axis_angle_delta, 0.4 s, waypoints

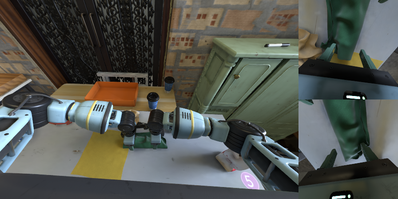R 406 -15 51, -1 -1 -100, 100 4 -1, 75. L 394 112 49, 0 -1 -100, -100 -5 0, 75. Base. Head 3 45. Camera 161 4 629, 71 4 -71, 5 -100 0

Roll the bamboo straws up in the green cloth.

right position: -0.1 0.1 -2.5; rotation: 0.10 -0.99 -0.14 0.2
left position: 0.0 0.3 -2.4; rotation: 0.19 0.78 -0.60 0.4
base: 0.0 0.0 0.0
